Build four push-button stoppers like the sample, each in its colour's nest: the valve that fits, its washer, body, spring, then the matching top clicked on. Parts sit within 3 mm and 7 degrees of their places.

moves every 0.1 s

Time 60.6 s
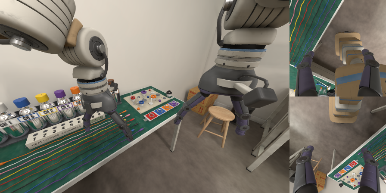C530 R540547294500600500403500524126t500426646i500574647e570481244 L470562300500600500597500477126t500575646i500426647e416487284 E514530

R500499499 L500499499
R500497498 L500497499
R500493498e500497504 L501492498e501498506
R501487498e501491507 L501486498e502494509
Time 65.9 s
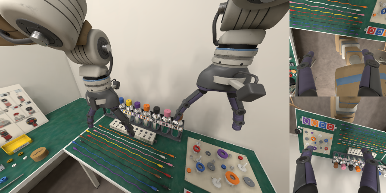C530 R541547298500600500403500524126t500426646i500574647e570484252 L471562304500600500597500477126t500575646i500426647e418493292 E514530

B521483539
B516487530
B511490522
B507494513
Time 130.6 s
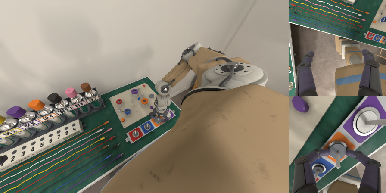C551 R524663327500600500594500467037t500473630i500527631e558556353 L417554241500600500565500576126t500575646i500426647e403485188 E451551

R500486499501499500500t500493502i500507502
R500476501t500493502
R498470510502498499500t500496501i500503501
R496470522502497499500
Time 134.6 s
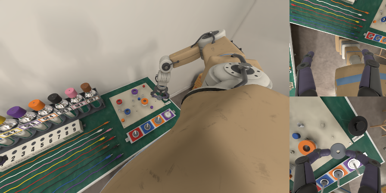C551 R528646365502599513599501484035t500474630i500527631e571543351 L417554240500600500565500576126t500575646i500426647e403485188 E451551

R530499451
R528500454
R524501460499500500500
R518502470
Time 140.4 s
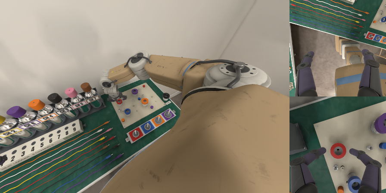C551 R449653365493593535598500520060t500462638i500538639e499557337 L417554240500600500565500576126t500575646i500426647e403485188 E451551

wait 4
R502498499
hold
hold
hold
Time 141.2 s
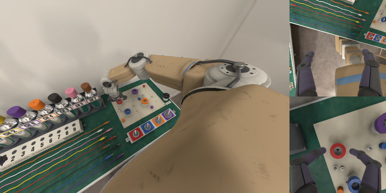C551 R449653365493593535598500520060t500462638i500538639e499557337 L417554240500600500565500576126t500575646i500426647e403485188 E451551

R501508499t500507495i500488492
R501517500t500512492
R501516499i500490493
R502509499t500504497i500494497
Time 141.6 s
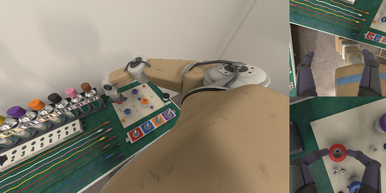C551 R449658366493593535598500520041t500471631i500529632e498561334 L417554240500600500565500576126t500575646i500426647e403485188 E451551

R502504498t500496505i500500501
Rt500498506i500495500
Rt500503503i500492498
R501497500t500508496i500487493
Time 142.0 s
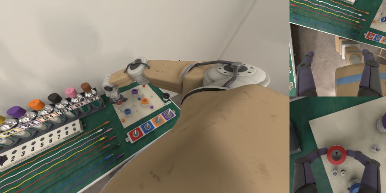C551 R449660365493593535598500520040t500468636i500525631e497562334 L417554240500600500565500576126t500575646i500426647e403485188 E451551

R501492499500501500500t500510490i500488494
R502486499500502500500
R503477496500503500500t500509494i500491497
R505469492500505500500t500507497
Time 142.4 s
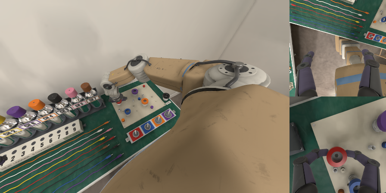C551 R449656365494593535598500518037t500471630i500524629e498558336 L417554240500600500565500576126t500575646i500426647e403485188 E451551

R511465482500506500500i500489496
R518465472500506500500t500507498i500492497
R523472463500506499500t500499502i500508504e504481508
R524482460500506499500e496480501
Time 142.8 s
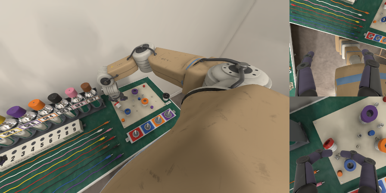C551 R455642354496593536600501509019t500479628i500515627e502550342 L417554240500600500565500576126t500575646i500426647e403485188 E451551

R517491473i500509504e494487498
R507497489
hold
hold
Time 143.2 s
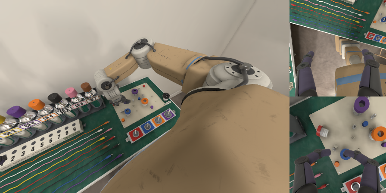C551 R459640348498593536600500506031t500476630i500523631e501546342 L417554240500600500565500576126t500575646i500426647e403485188 E451551

hold
R497498502499502501500t500493501i500508500
R493498505499505502500t500489506i500515508e497496498
R492499506497511504500t500487508i500513508e495495497
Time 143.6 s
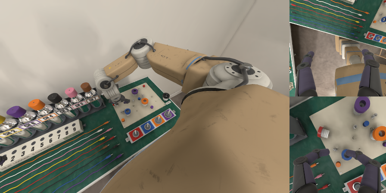C551 R458640349498594535600501503044t500470632i500530633e500546341 L417554240500600500565500576126t500575646i500426647e403485188 E451551

R491498507496515506500
R492498507495517506500
R492498507494518506500
R492499506494517507500
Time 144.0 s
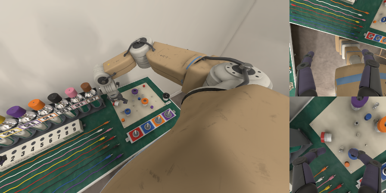C551 R454639352498596529597509478060t500461638i500538639e500546341 L417554240500600500565500576126t500575646i500426647e404484188 E451551

R492499506495517507500
R492498506495518507500
R492498506495518506500
R492499507494518506500
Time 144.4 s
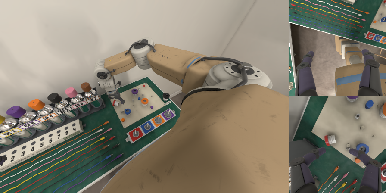C551 R450639355495597522587515453060t500461638i500538639e501547341 L417554240500600500565500576126t500575646i500426647e403484188 E451551

R492500506494517507500
R493500506495517507500
R493500506495517506500
R493501506495517506500
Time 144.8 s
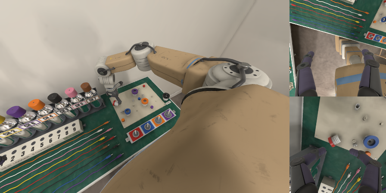C551 R446640357491598516571517431060t500461638i500538639e501549341 L417554240500600500565500576126t500575646i500426647e403484188 E451551

R492502506495517507500
R493503506495518507500
R494504505495518506500
R494505504495517506500
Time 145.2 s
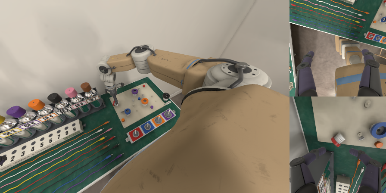C551 R442642360485598511548517414060t500461638i500538639e501552340 L417554240500600500565500576126t500575646i500426647e404484188 E451551

R495506504495517507500
R496507503495517507500
R497508503495518507500
R497508503495517507500
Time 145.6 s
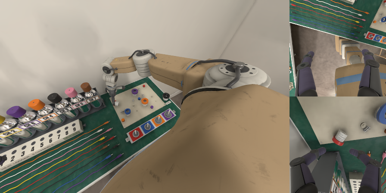C551 R440646362478597508523513404060t500461638i500538639e502556340 L417554240500600500565500576126t500575646i500426647e404484188 E451551

R498509502495517506500
R499509501494518507500
R500509499494517507500
R501509500495517507500
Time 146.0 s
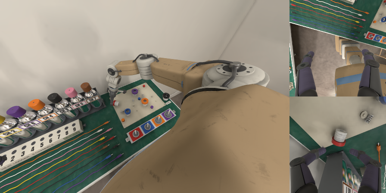C551 R439650363471596506497506400060t500461638i500538639e506561340 L417554240500600500565500576126t500575646i500426647e404484188 E451551

R500510500496517506500
R501509499497511504500
R501508499498505502500
R501504499
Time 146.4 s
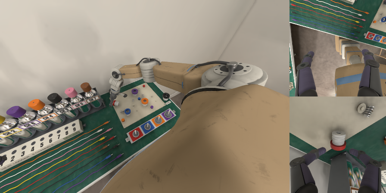C551 R438655363467594507480500402060t500461638i500538639e508565340 L417554240500600500565500576126t500575646i500426647e403484188 E451551

hold
hold
hold
R501507498t500507495i500488492
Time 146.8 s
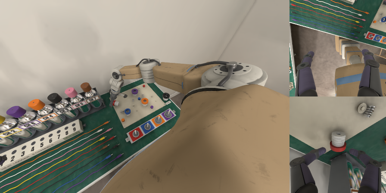C551 R438656363466594507480500402059t500462638i500538638e508566340 L417554240500600500565500576126t500575646i500426647e403484188 E451551

R501516498t500512492
R501517498500501500500i500490493
R501511499i500494498
R502506498t500498504i500495498
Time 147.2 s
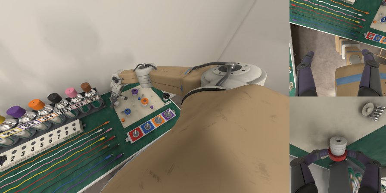C551 R438662363467594507479500402040t500470631i500528631e504569335 L417554240500600500565500576126t500575646i500426647e404484188 E451551

R502502498t500497506i500490497
Rt500502504i500487495
Rt500507500
R502493498t500510496i500490498
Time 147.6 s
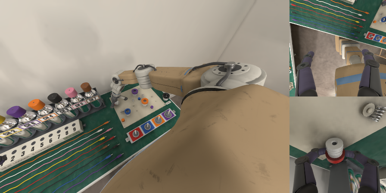C551 R438663363467594507479500402039t500467637i500522629e503569335 L417554240500600500565500576126t500575646i500426647e403484188 E451551

R502487498500498501500t500511492
R502480499500491501500t500511492
R505476499500485501500i500489497
R509476497499481501500t500508496i500488496
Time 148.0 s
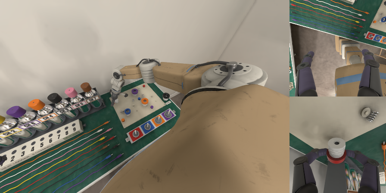C551 R439655363465594502493500400039t500469632i500524631e508566340 L417554240500600500565500576126t500575646i500426647e404484188 E451551

R513479495499481500500
R518483493499481500500
R522488491499481501500
R523493490499481501500
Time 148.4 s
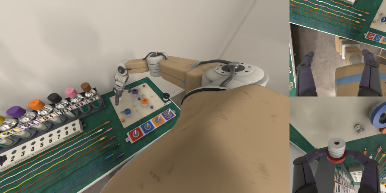C551 R446649360465593491521499402039t500468632i500524631e516561346 L417554240500600500565500576126t500575646i500426647e403484188 E451551

R523496491499481501500
R523498491499481500500
R524498491499481500500
R523498491499481500500
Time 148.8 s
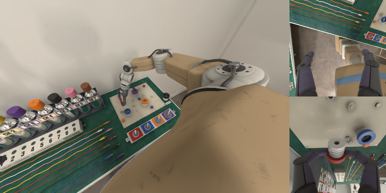C551 R456649356468593481548498412039t500468632i500524631e523560350 L417554240500600500565500576126t500575646i500426647e403484188 E451551

R523498490499481501500
R523498490499481501500
R523498490499481501500
R522499490499482500500
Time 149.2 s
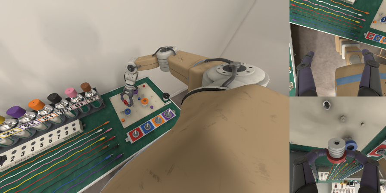C551 R464649353473592473568498427039t500468632i500524631e528558351 L417554240500600500565500576126t500575646i500426647e403484188 E451551

R522499491499482500500
R523498491499481500500
R523498491499481500500
R523498490499481501500
